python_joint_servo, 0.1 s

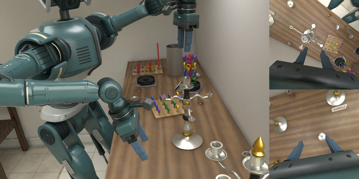R joints 108 73 -118 115 -98 58 25, 463 -315 974, 35 14 -93, 33 -94 -2, 76. L joints 110 8 -88 59 -70 105 -87, 513 23 1184, -7 -5 -100, -62 79 0, 44. Torso joints 427. Base. Camera 708 -873 1439, -38 83 -41, 92 37 -10
right.servo_j([1.887, 1.281, -2.053, 2.014, -1.714, 1.008, 0.435])
right.gripper.move(0.076)
left.servo_j([1.926, 0.146, -1.527, 1.037, -1.222, 1.826, -1.522])
left.gripper.move(0.044)
torso.move(0.427)
base.move(0.000, 0.000, 0.000)

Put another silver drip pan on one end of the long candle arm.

right.servo_j([1.767, 1.256, -2.082, 1.927, -1.762, 0.885, 0.391])
left.servo_j([1.927, 0.263, -1.518, 1.162, -1.190, 1.818, -1.356])
